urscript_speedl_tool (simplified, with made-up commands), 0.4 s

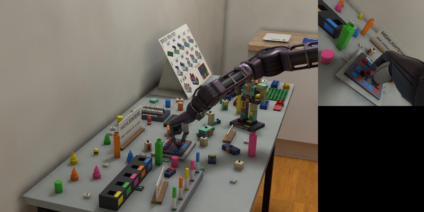R 72 696 1532, 0 100 0, -94 0 33, 3, tips 14 28 105, 13 50 105, 5 38 53, -9 36 47, -19 35 43. Base. Camera 1519, 0 35 94, 100 -1 0

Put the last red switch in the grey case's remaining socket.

speedl(in_tool([0.011, 0.004, 0.012, 0.00, 0.00, 0.00]), a=5)
rq_move(255)
set_thumb([-0.001, 0.002, -0.002])
set_index([0.000, 0.000, 0.000])
set_middle([0.000, 0.000, 0.000])
set_ring([0.000, 0.000, 0.000])
set_little([0.000, 0.000, 0.000])
set_base([0.000, 0.000, 0.000])
